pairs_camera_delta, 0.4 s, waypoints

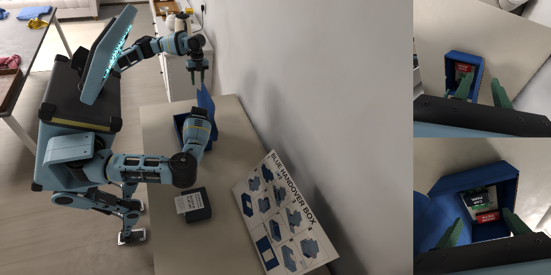R -65 -31 1210, -14 32 94, -95 21 -22, 84. L -49 -304 1268, 0 78 62, 95 -19 25, 40. Base. Camera 997, 3 -66 -75

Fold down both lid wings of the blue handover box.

R: position x=+16 y=-14 z=-83 rotation rx=-6.4 ry=+0.5 rz=-0.6 grip=-44 | L: position x=+0 y=+0 z=+0 | base forward=+0 left=+0 turn_left=+0.0
